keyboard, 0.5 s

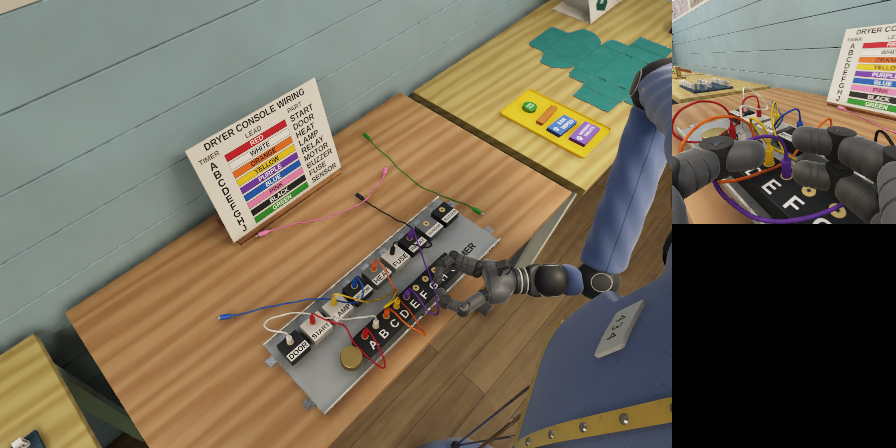R 218 921 514, -100 8 2, 3 6 100, 21, tips 0 -26 157, 15 15 159, -15 18 159. Base. Camera 1031, -1 80 60, 100 2 0

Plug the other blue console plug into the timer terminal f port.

> d4 r65 z19 thumb 0 -7 1 index 0 13 1 middle 0 11 1
